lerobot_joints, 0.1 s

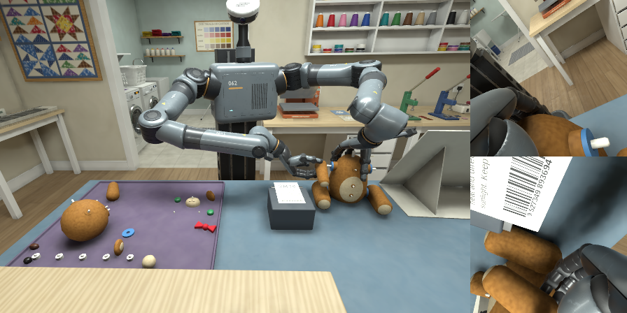R joints 55 46 -71 108 -108 24 14, 466 141 112, 47 88 7, -23 20 -95, 32, tips 20 21 123, 26 70 125, 6 68 124, -14 43 56. L joints 81 60 -82 89 120 -108 -134, 508 245 111, -1 4 -100, 100 -3 -1, 95, tips 13 10 122, 28 -100 125, 6 -104 124, -17 -98 121. Torso joints 625. Base. Camera 1068 -289 469, -88 21 -42, 24 97 -2
{"right_j1.pos": 55.5, "right_j2.pos": 45.9, "right_j3.pos": -71.3, "right_j4.pos": 107.6, "right_j5.pos": -108.0, "right_j6.pos": 24.0, "right_j7.pos": 14.4, "right_grip.pos": 33, "right_thumb_x.pos": 19.7, "right_thumb_y.pos": 20.9, "right_thumb_z.pos": 123.3, "right_index_x.pos": 25.6, "right_index_y.pos": 70.3, "right_index_z.pos": 124.6, "right_middle_x.pos": 5.6, "right_middle_y.pos": 68.2, "right_middle_z.pos": 124.2, "right_ring_x.pos": -13.6, "right_ring_y.pos": 42.8, "right_ring_z.pos": 56.2, "left_j1.pos": 81.3, "left_j2.pos": 59.5, "left_j3.pos": -82.2, "left_j4.pos": 88.9, "left_j5.pos": 120.5, "left_j6.pos": -108.4, "left_j7.pos": -134.1, "left_grip.pos": 99, "left_thumb_x.pos": 12.6, "left_thumb_y.pos": 9.7, "left_thumb_z.pos": 122.4, "left_index_x.pos": 28.4, "left_index_y.pos": -99.9, "left_index_z.pos": 124.9, "left_middle_x.pos": 5.6, "left_middle_y.pos": -103.9, "left_middle_z.pos": 124.4, "left_ring_x.pos": -17.2, "left_ring_y.pos": -98.2, "left_ring_z.pos": 121.5, "t1.pos": 625.4, "forward.pos": 0.0, "left.pos": 0.0, "turn_left.pos": 0.0}

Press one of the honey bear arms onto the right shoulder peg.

{"right_j1.pos": 55.8, "right_j2.pos": 44.9, "right_j3.pos": -71.3, "right_j4.pos": 106.6, "right_j5.pos": -107.9, "right_j6.pos": 24.2, "right_j7.pos": 14.4, "right_grip.pos": 18, "right_thumb_x.pos": 25.1, "right_thumb_y.pos": 67.3, "right_thumb_z.pos": 102.2, "right_index_x.pos": 23.6, "right_index_y.pos": 45.2, "right_index_z.pos": 115.6, "right_middle_x.pos": 5.6, "right_middle_y.pos": 45.7, "right_middle_z.pos": 113.8, "right_ring_x.pos": -13.4, "right_ring_y.pos": 42.7, "right_ring_z.pos": 56.4, "left_j1.pos": 80.6, "left_j2.pos": 59.2, "left_j3.pos": -82.7, "left_j4.pos": 88.9, "left_j5.pos": 119.7, "left_j6.pos": -107.5, "left_j7.pos": -134.5, "left_grip.pos": 83, "left_thumb_x.pos": 17.6, "left_thumb_y.pos": -48.4, "left_thumb_z.pos": 120.9, "left_index_x.pos": 26.3, "left_index_y.pos": -68.7, "left_index_z.pos": 126.3, "left_middle_x.pos": 5.6, "left_middle_y.pos": -85.2, "left_middle_z.pos": 124.8, "left_ring_x.pos": -17.1, "left_ring_y.pos": -91.8, "left_ring_z.pos": 122.5, "t1.pos": 624.8, "forward.pos": 0.0, "left.pos": 0.0, "turn_left.pos": 0.0}
